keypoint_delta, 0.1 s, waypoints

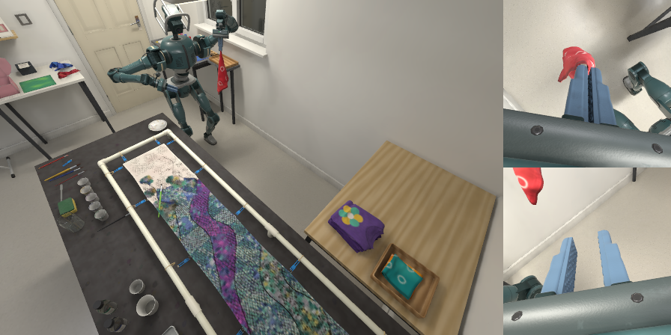R -542 812 1437, 91 40 11, 13 -1 -99, 24. L -210 594 1639, -6 91 -42, -99 0 12, 2. Base. Camera 1830, 3 76 64, 100 -3 0

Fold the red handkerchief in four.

R499500500501500500500500500 L499500500500500500500500500 B519526506
